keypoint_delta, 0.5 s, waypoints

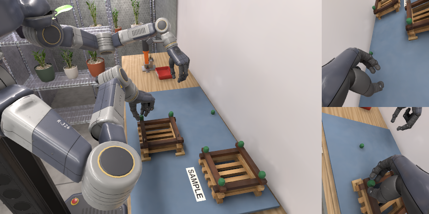R -90 476 616, 0 100 0, 57 0 82, 19, tips 15 29 125, 24 64 125, 6 64 125, -10 42 57, -22 41 51. L 64 439 848, -1 100 0, -65 0 76, 27, tips 15 -26 125, 24 -68 125, 7 -67 125, -10 -40 66, -21 -39 60. Base. Camera 586, -2 58 81, 100 3 0

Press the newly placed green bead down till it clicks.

R511485516495501495504501507t500497500i500504500m500505500r500499507l501498506 L500500500497500504503500497t500500500i500500500m500500500r500500500l501500499 B500500500
